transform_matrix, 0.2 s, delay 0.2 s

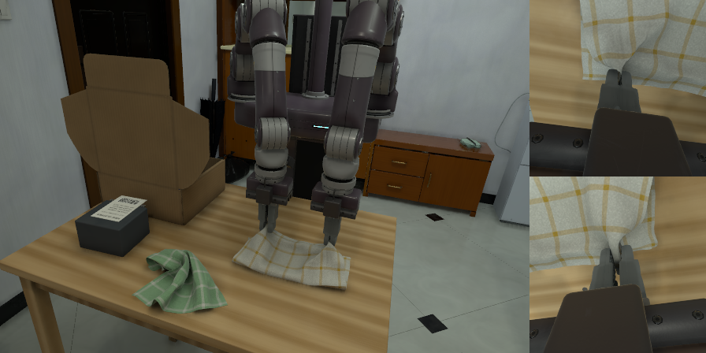R 428 22 69, -1 -1 -100, 2 -100 1, 10. L 426 171 70, 0 0 -100, -2 -100 0, 2. Base. Camera 1106 253 510, -86 -31 -41, -35 93 4
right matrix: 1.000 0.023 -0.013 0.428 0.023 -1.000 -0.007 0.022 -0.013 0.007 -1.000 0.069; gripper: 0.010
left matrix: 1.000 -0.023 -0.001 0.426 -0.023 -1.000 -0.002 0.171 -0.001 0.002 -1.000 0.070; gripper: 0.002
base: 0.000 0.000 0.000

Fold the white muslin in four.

right matrix: 0.995 0.096 -0.012 0.413 0.096 -0.995 -0.005 0.017 -0.013 0.004 -1.000 0.045; gripper: 0.006
left matrix: 0.999 -0.047 0.005 0.404 -0.047 -0.999 -0.005 0.166 0.005 0.005 -1.000 0.047; gripper: 0.005
